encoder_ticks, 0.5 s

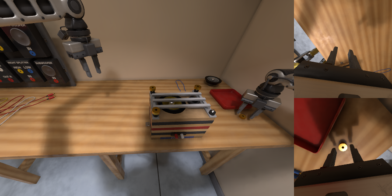R joints 104 67 -121 70 -79 75 -138, 459 -510 915, 0 0 -100, -66 -75 0, 43. L joints 120 35 -112 73 114 -94 91, 520 229 1115, 0 0 -100, 83 -56 0, 34. Torso joints 420. Base. Head 0 40. Camera 125 0 1303, 77 0 -64, 0 -100 0
3232,2813,668,2850,1153,2896,475,43,3416,2443,778,2881,3348,978,3079,34,420,0,0,2048,2047,2504

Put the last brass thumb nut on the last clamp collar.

3199,2805,668,2840,1157,2864,470,43,3416,2443,778,2881,3348,978,3079,34,420,0,0,2048,2047,2504
